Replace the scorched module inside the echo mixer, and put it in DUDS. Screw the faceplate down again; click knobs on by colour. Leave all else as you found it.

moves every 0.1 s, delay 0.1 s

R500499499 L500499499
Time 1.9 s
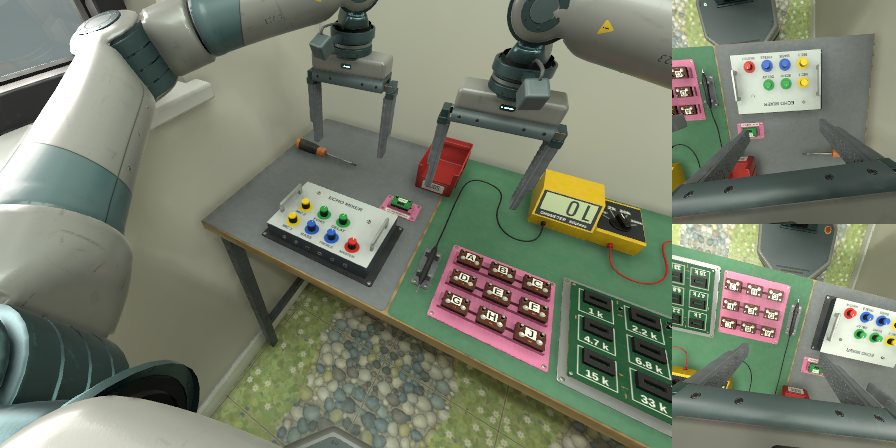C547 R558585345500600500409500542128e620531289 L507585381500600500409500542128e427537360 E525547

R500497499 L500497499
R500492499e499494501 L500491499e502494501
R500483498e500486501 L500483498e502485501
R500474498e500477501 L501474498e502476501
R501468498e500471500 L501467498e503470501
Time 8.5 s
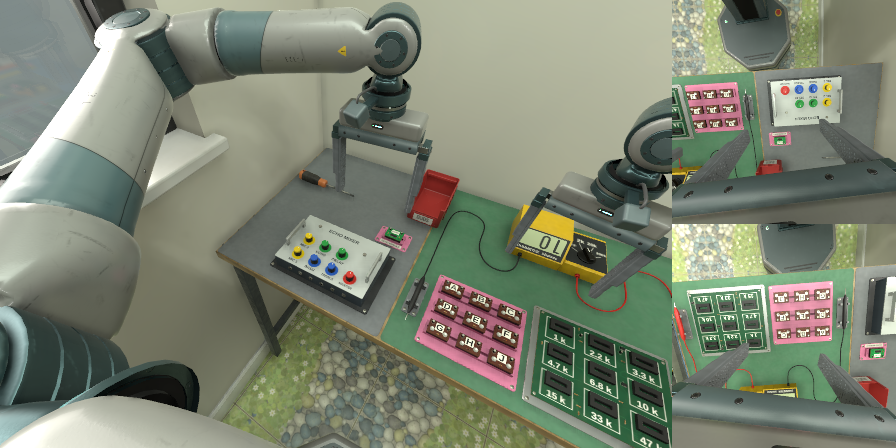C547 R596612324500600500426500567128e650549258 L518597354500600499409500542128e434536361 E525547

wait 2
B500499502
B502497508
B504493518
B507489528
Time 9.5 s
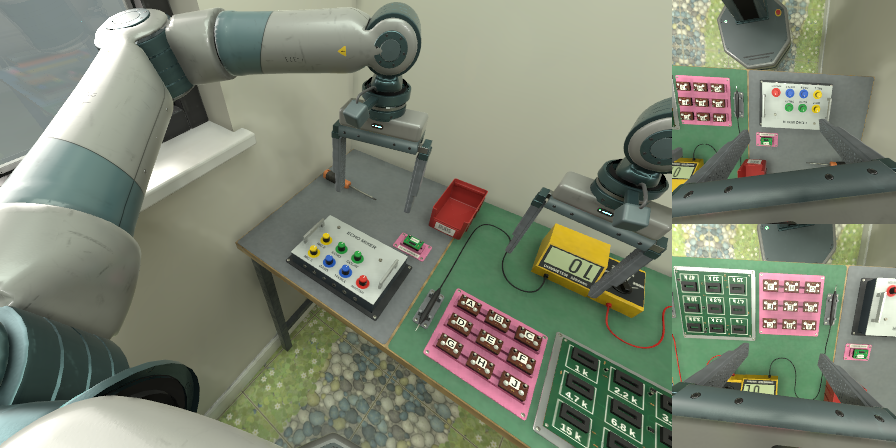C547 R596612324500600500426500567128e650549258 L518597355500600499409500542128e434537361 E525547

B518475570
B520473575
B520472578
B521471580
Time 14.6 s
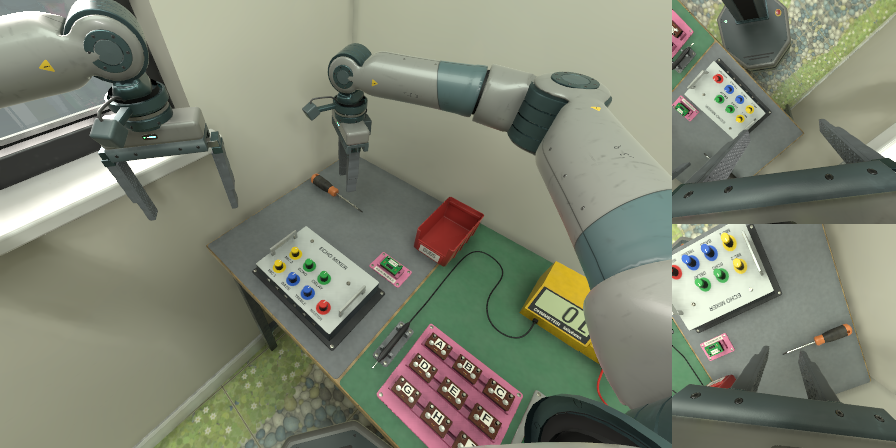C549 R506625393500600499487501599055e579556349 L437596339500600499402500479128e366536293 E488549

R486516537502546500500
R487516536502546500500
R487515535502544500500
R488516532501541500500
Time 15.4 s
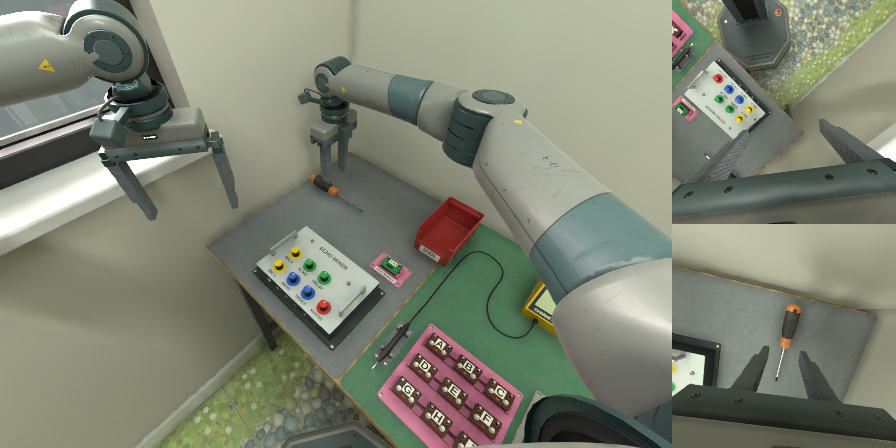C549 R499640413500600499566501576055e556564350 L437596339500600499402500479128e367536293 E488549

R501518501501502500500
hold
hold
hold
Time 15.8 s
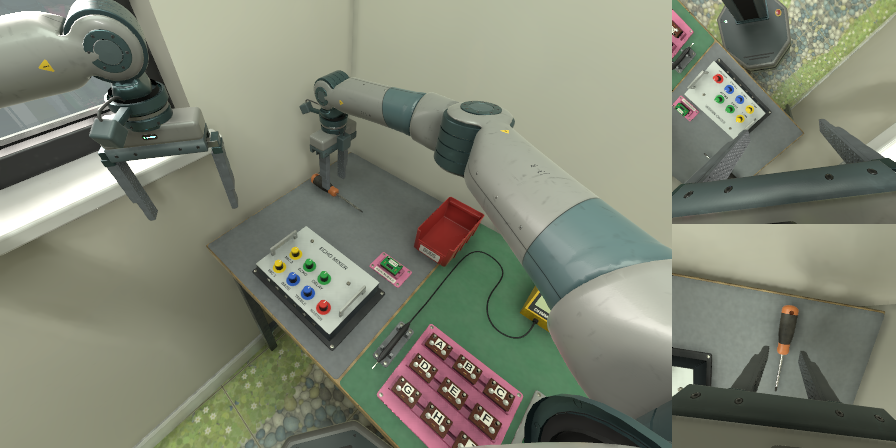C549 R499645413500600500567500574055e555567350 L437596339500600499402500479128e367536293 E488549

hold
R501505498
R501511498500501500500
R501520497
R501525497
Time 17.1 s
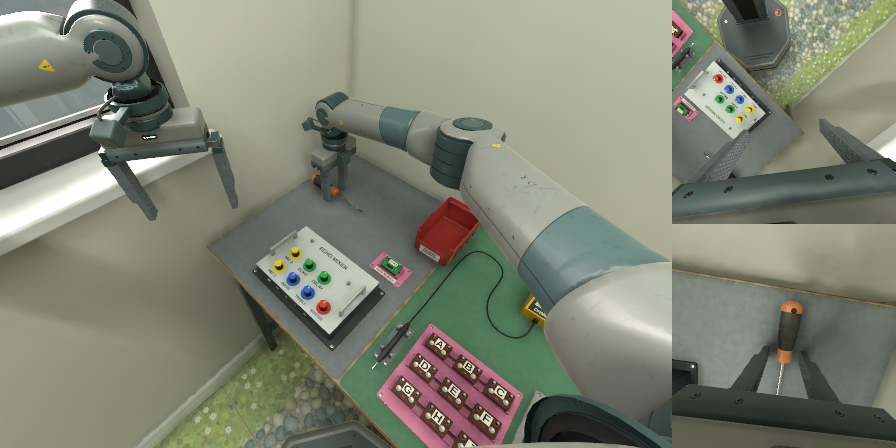C549 R499656413500600500568500573055e554573348 L437596339500600499402500479128e367536293 E488549

R501499498500500500460
R500499498500500500474
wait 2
R500497498
R501491499
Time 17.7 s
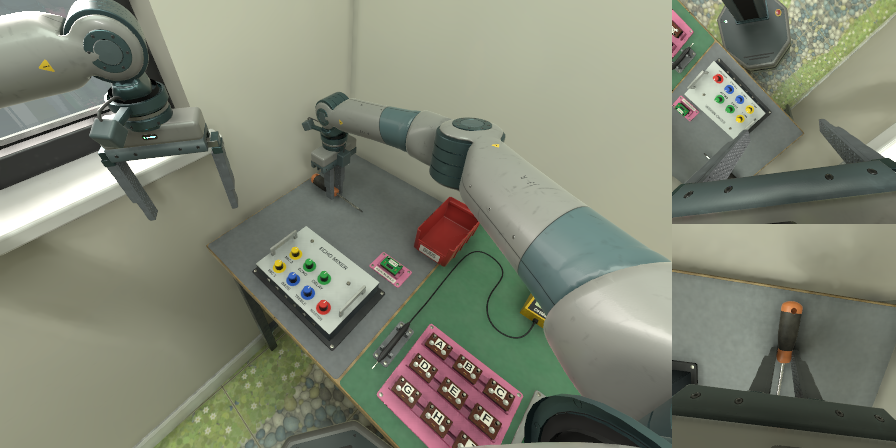C549 R499656413500600500569499573026e554573348 L437596339500600499402500479128e367536293 E488549

R501481499
R501463499
R500446498500499501500
R499434498499495504500
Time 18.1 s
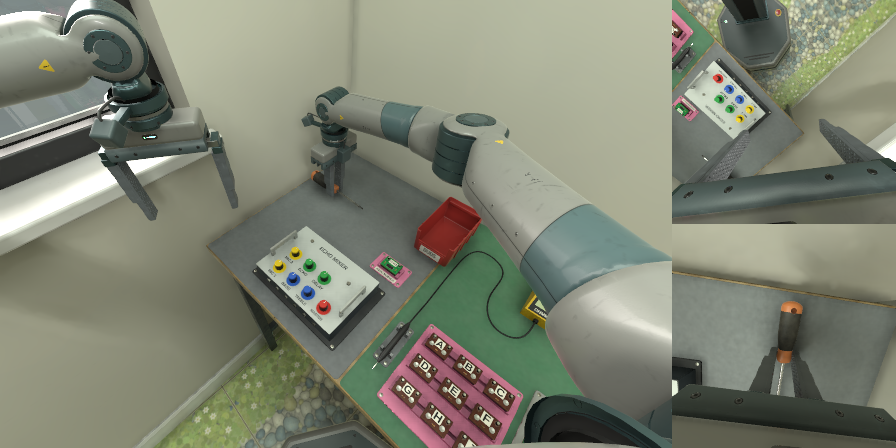C549 R499650413500600501569499573026e556568349 L437596339500600499402500479128e367536293 E488549

R499430496499490508500
R499436488499486512500
R499446479500483514500 L502499499500500500460
R501462471501484513500e545489497 L506497498501500498460
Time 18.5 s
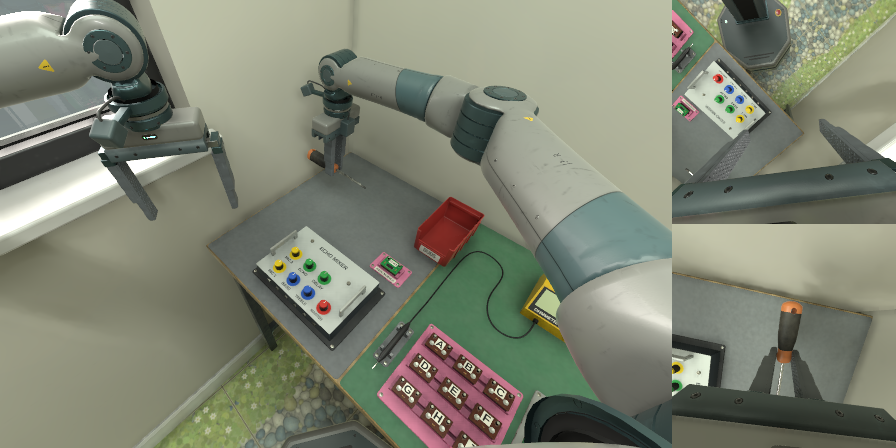C549 R498628411491600500560505580026e567559350 L437596339500600499402500479127e367536293 E488549

R502475467501486512500 L513494496501500495460
R502484465502488510500 L523489494503500489472
R502488464502489510500 L534484492504500484500
R502490463502490509500 L542480490504500480500
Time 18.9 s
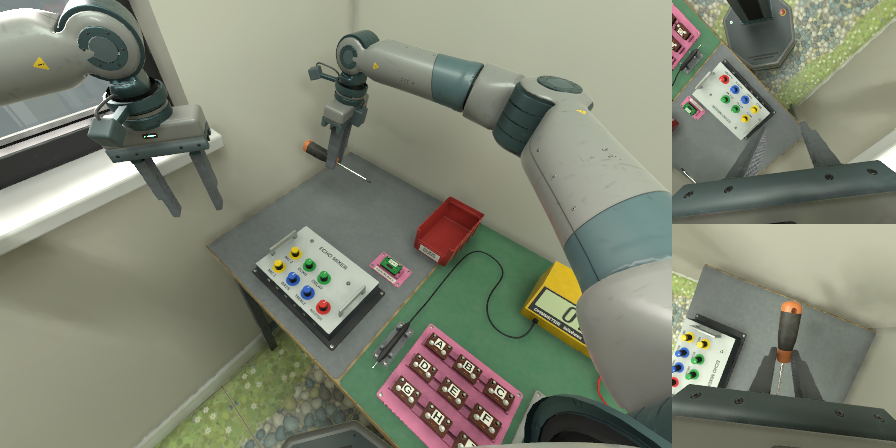C549 R499620401479598500545510588026e582558348 L442594338507600501403507479060e365537292 E488549

R502491463502490509500 L547477489505500478500
R502491463502490509500 L549475489505500477500
R502491463502490510500 L550475488505500477500e493512495
R502490463502490510500 L550475488505500477500e494513496
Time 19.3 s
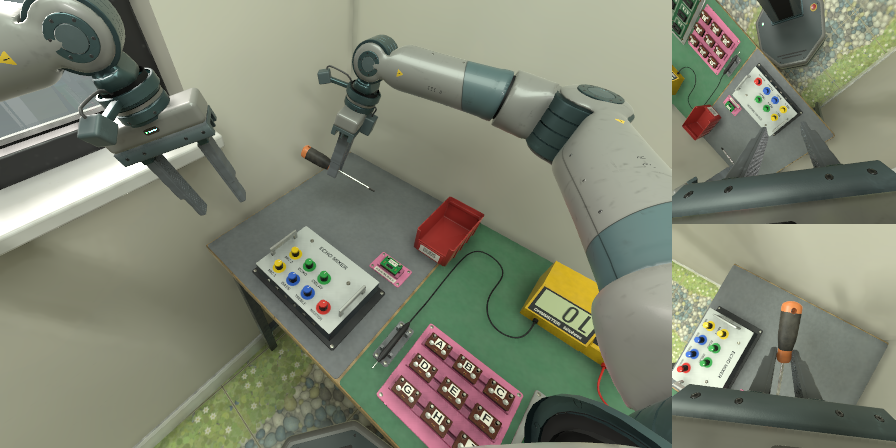C549 R499617390469595500534512593026e594560345 L457587335530595507407531480060e363540290 E488549

R502490463503490509500 L549474488505500477500e494513496
R502490463503490509500 L548474488505500477500
R502490463502490509500 L544476489504500478500
R502489463502490509500 L536480491503500482500
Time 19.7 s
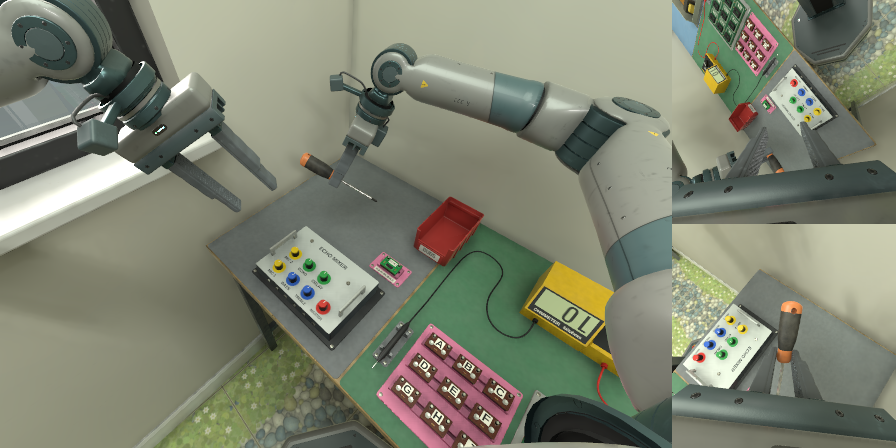C549 R500614378459591499522511597026e604562340 L473579332553584512418555482060e362544290 E488549

R502490463502490509500 L526485493503500487500
R502490463503490509500 L515491496502500492500
R502490463503489510500
R502490462502489510500
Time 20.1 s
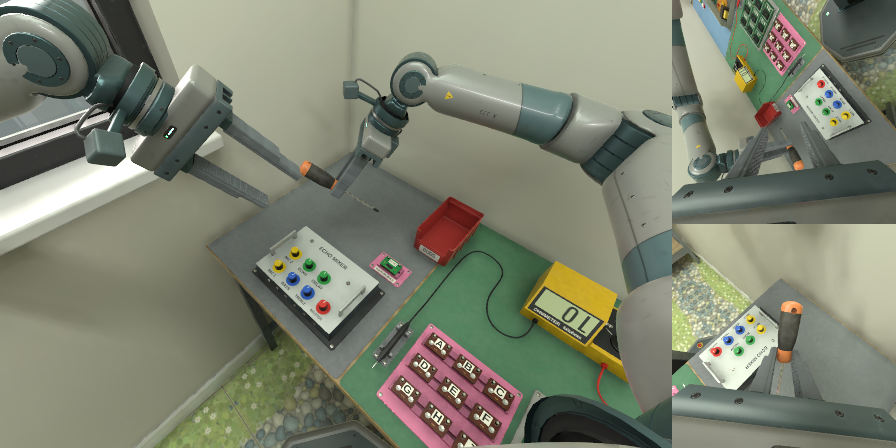C549 R501611367451587497510510599026e613565335 L481575330564575515427566484060e362547290 E488549

R502489462502489510500
R502489462502490509500
R502489461503490509500
R503487453504487511500
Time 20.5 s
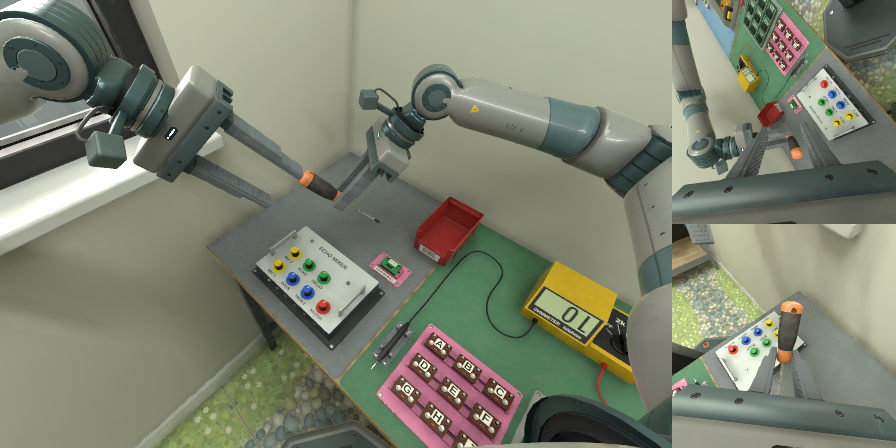C549 R501608355442581493498507600026e620567330 L481575330565574515427567484060e361547290 E488549

R504486445504485513500e528506477 L500499498
R504486449503486513500
R503489459502489510500
R501492475501493506500
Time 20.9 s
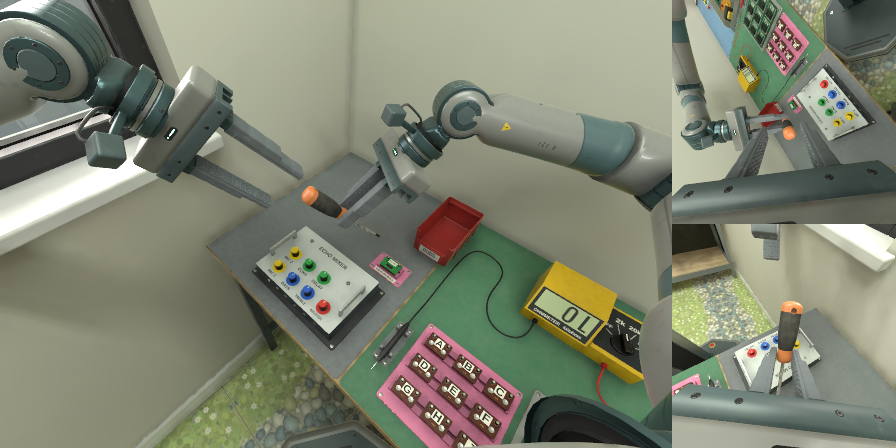C549 R502604339433573487482501598026e628569323 L481575330565574515427567484060e361547290 E488549

hold
hold
hold
hold
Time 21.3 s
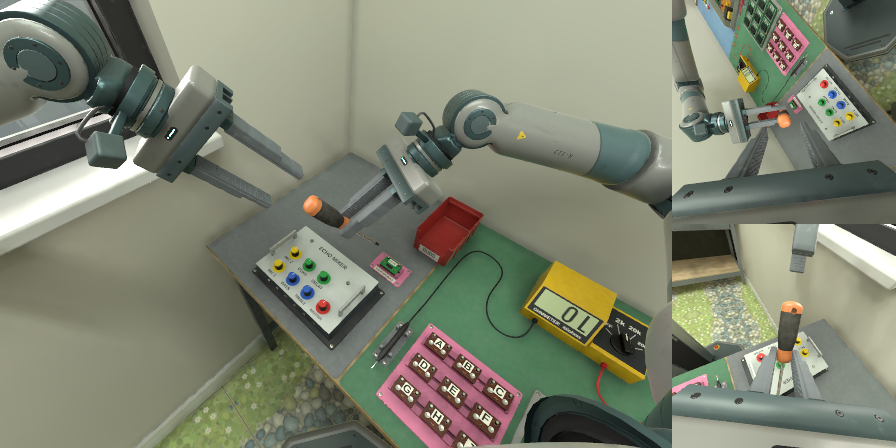C549 R503603335431571484478500598026e630569322 L481575330565575515427567484060e361547290 E488549

hold
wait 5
L504504500
L510511501
L520523503
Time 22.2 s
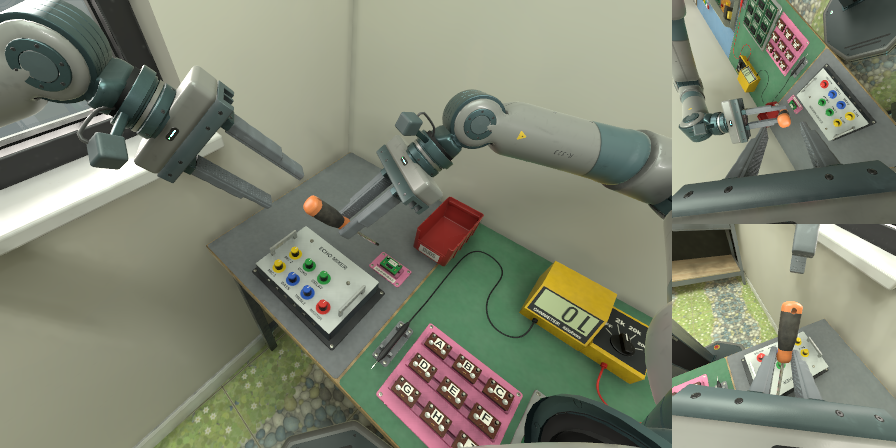C549 R503603335431571484478500598026e630569322 L482576331565575515427567484060e362548291 E488549

L528532505
L533537506e524519523
L533538506499499500500e523521522
L530534505e523520520
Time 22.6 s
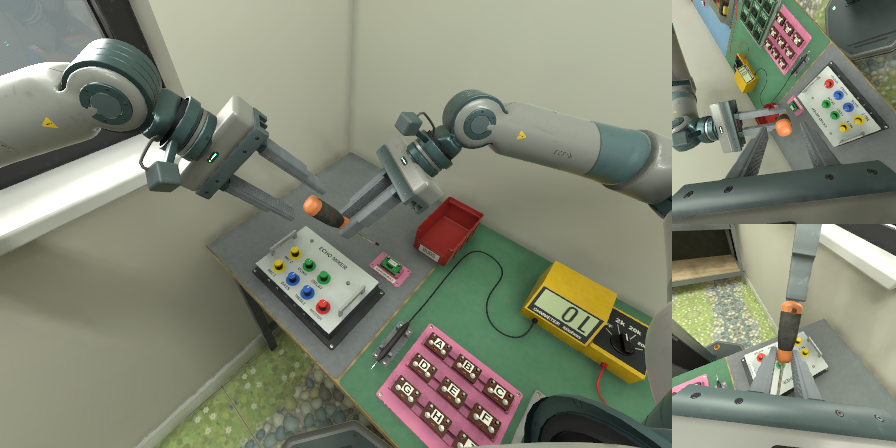C549 R503603335431571484478500598026e629569322 L492587333565575514427567484060e369553297 E488549

L526529504e521518517
L521523503e516513513
L516517502e514511510
L509511501e509508506
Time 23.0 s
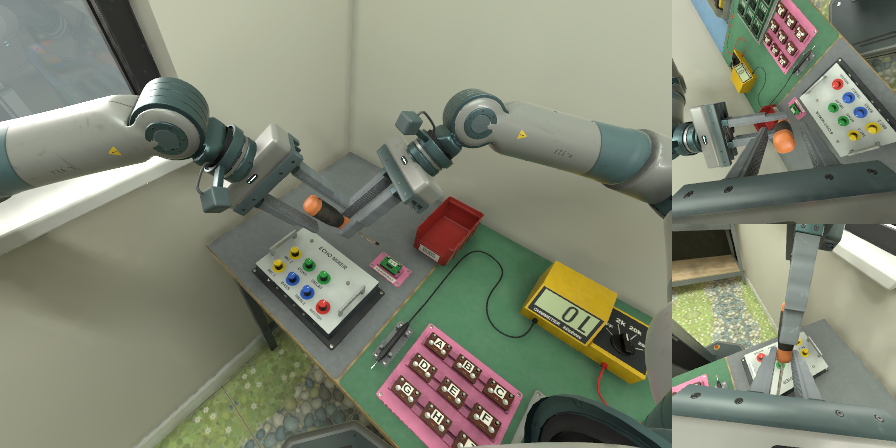C549 R503603335431571484478500598026e629569322 L499596334565575514427566483060e375558302 E488549

Le505506503
hold
hold
hold
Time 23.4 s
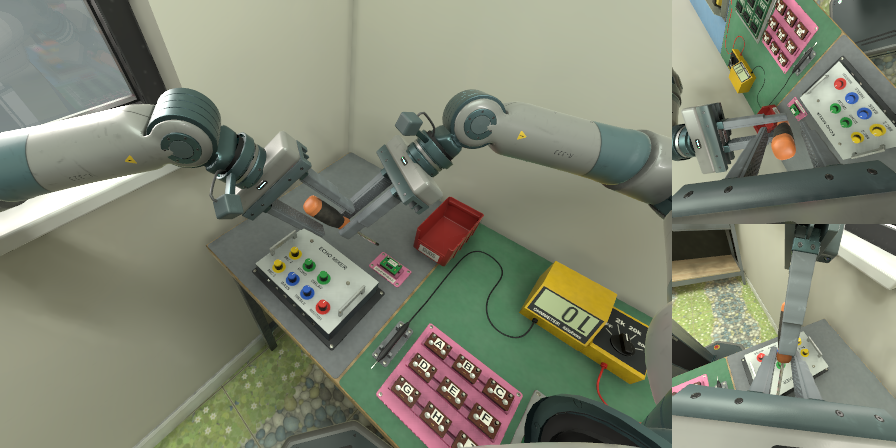C549 R503603335431571484478500598026e629569322 L501598335565575514427566483060e376559303 E488549

L499499499501500500460
L500499499501500500460
L500499499500500500460
L500499499500500500471
hold
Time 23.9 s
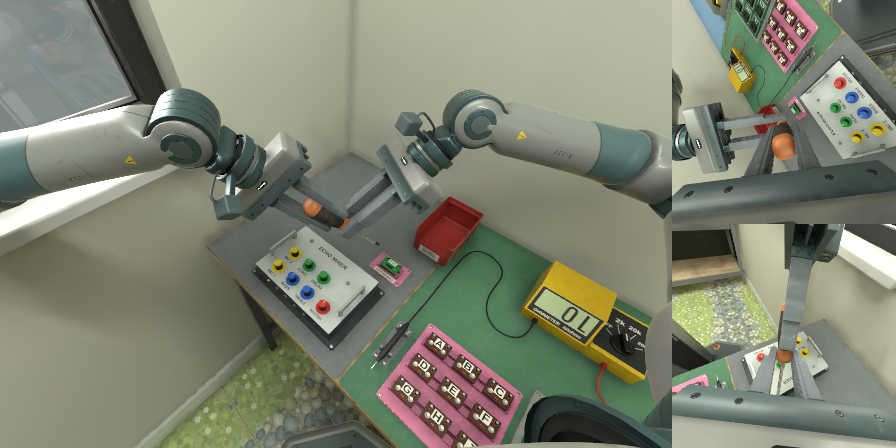C549 R503603335431571484478500598026e629569322 L501598335565575515427566483029e376559303 E488549

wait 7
R499499499501500500524
hold
L499499498
R500500498500500500500 L499499498
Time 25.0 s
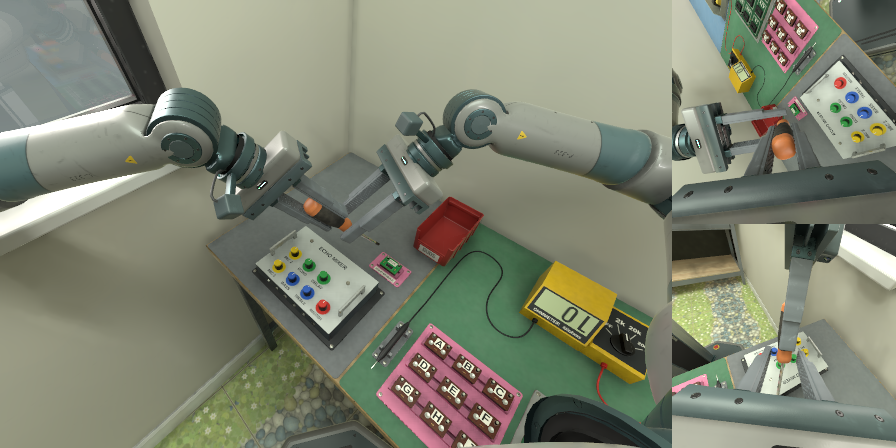C549 R503603335431571485478500598050e629569322 L501598335565575515427566483029e376559303 E488549

hold
hold
R502496500
R507491501
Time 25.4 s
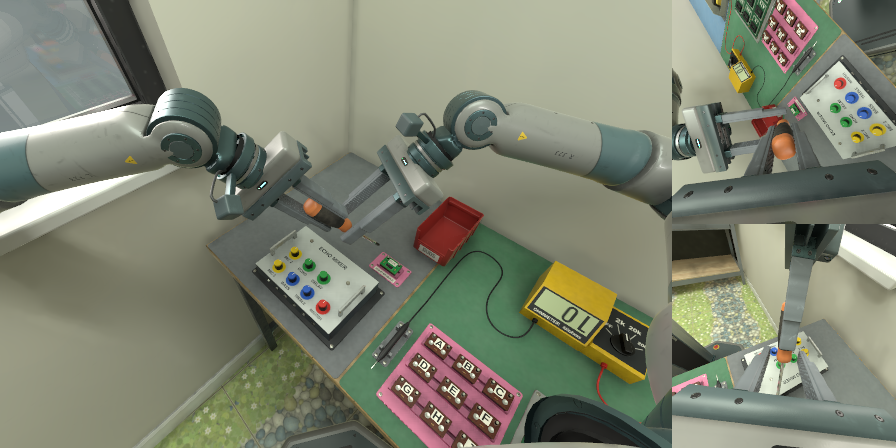C549 R503603335431571484478500598050e630569322 L501598335565575515427566483029e376559303 E488549

R514483502 L495498498
R522476503501499499500 L488496496499500502500
R522479504502497497484 L475491493499500506500
R515490502504494492500 L459486490498500511500
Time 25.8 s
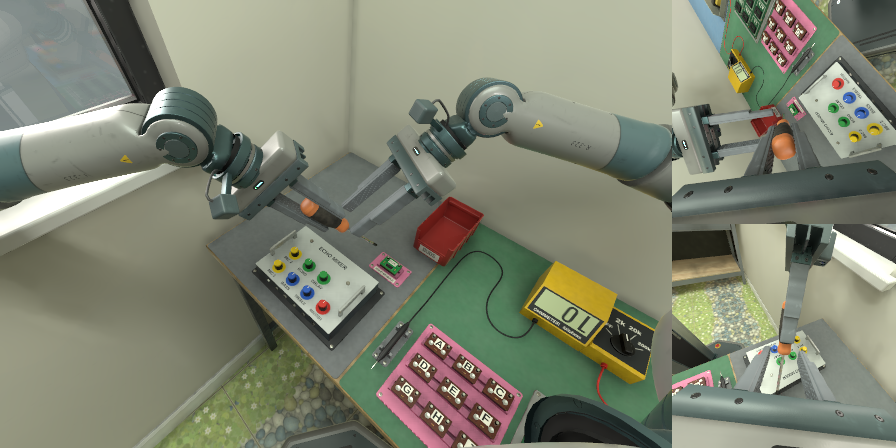C549 R509597336432572485477499597036e633566319 L497597334563576514426565482029e374558302 E488549

R500510499508489486500 L444485487497501516500
R485531496512483478500 L433486486496501518500e476462478
R474547493516478472500 L427490485495501519500
R469555493518475469500e413496558 L424496485495500520500
